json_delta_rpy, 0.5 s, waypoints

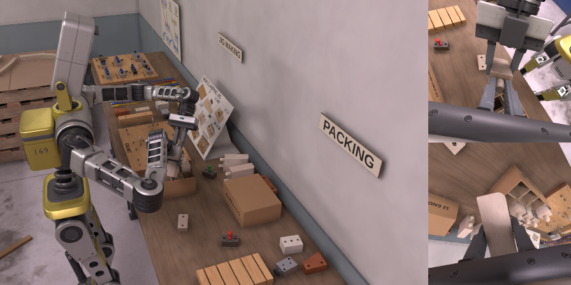R 391 -90 212, 33 43 -84, -79 61 0, 41. L 420 -53 263, -41 -53 -75, -79 62 0, 15. Base. Camera 110 -1416 1136, 27 81 -53, 95 -32 0

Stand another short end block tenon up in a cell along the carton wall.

{"right": {"position": {"x": -4.9, "y": -7.4, "z": 13.7}, "rotation": {"roll": 0.0, "pitch": -0.1, "yaw": -0.1}, "grip": 0.52}, "left": {"position": {"x": -0.3, "y": 0.2, "z": 0.2}, "grip": 0.00}}
